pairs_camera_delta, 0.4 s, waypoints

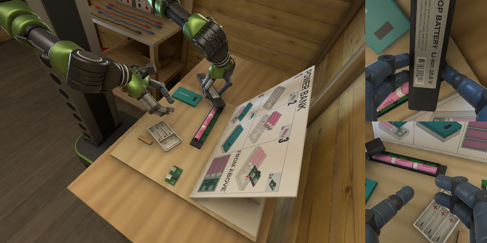R -44 -50 560, 72 51 46, -13 76 -64, 24, tips 0 -23 146, 12 19 147, -12 17 146. L 125 -110 724, -9 63 77, 94 -19 27, 33, tips 0 25 144, 12 -25 146, -12 -25 146. Base. Camera 555, 8 -63 -77

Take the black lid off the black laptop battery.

R: position x=-3 y=-4 z=-2 rotation rx=+0.2 ry=+1.7 rz=+0.5 grip=-24 thumb thumb_x=+0 thumb_y=+20 thumb_z=-7 index index_x=+0 index_y=-15 index_z=-5 middle middle_x=+0 middle_y=-14 middle_z=-5 | L: position x=+30 y=-70 z=+81 rotation rx=+4.1 ry=-23.5 rz=-28.2 grip=-14 thumb thumb_x=+0 thumb_y=-31 thumb_z=-15 index index_x=+0 index_y=+26 index_z=-10 middle middle_x=+0 middle_y=+26 middle_z=-10 | base forward=+0 left=+0 turn_left=+0.0
